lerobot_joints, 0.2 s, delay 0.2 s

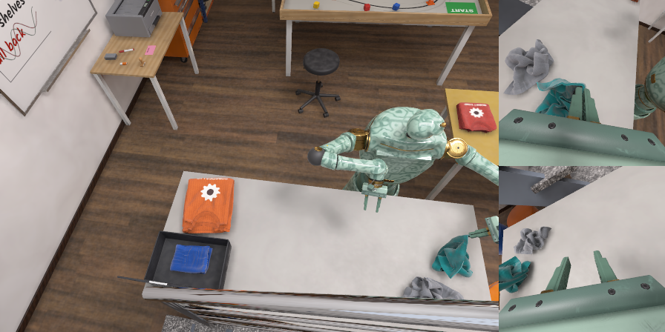R joints 130 46 -94 137 -141 105 70, 472 -152 272, 67 2 -74, -12 -98 -13, 44. L joints 74 64 -39 91 152 -108 -17, 523 307 242, 12 -71 -69, -98 -17 1, 2. Torso joints 243. Base. Camera 1206 -483 1766, -50 -18 -85, -19 98 -9
{"right_j1.pos": 129.8, "right_j2.pos": 45.6, "right_j3.pos": -93.9, "right_j4.pos": 137.4, "right_j5.pos": -140.8, "right_j6.pos": 105.3, "right_j7.pos": 69.6, "right_grip.pos": 40, "left_j1.pos": 74.3, "left_j2.pos": 64.0, "left_j3.pos": -39.0, "left_j4.pos": 91.4, "left_j5.pos": 151.6, "left_j6.pos": -108.3, "left_j7.pos": -16.9, "left_grip.pos": 2, "t1.pos": 242.6, "forward.pos": 0.0, "left.pos": 0.0, "turn_left.pos": 0.0}

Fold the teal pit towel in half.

{"right_j1.pos": 130.0, "right_j2.pos": 47.1, "right_j3.pos": -96.0, "right_j4.pos": 138.9, "right_j5.pos": -143.2, "right_j6.pos": 99.7, "right_j7.pos": 59.8, "right_grip.pos": 37, "left_j1.pos": 81.5, "left_j2.pos": 63.4, "left_j3.pos": -40.4, "left_j4.pos": 93.9, "left_j5.pos": 151.4, "left_j6.pos": -109.3, "left_j7.pos": -6.9, "left_grip.pos": 0, "t1.pos": 242.6, "forward.pos": 0.0, "left.pos": 0.0, "turn_left.pos": 0.0}
